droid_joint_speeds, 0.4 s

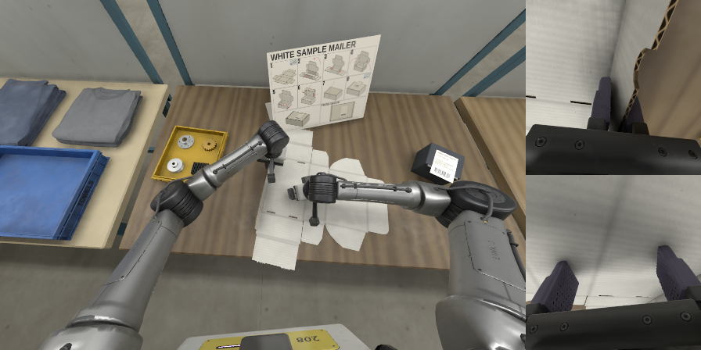R joints 61 48 -91 124 43 -77 73, 422 -172 20, 30 5 -95, -16 99 0, 93. L joints 56 2 -65 75 50 -101 45, 532 -56 42, 0 1 -100, 28 96 1, 10. Torso joints 339. Base. Head -4 66. Camera 220 -4 645, 41 -3 -91, -7 -100 0

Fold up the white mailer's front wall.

[0.00, 0.00, 0.00, 0.00, 0.00, 0.00, 0.00, 0.00, -0.02, 0.00, 0.00, -0.02, -0.01, 0.03, -0.02, 1.00, 0.000, 0.000, 0.000, 0.000, 0.00, 0.00]
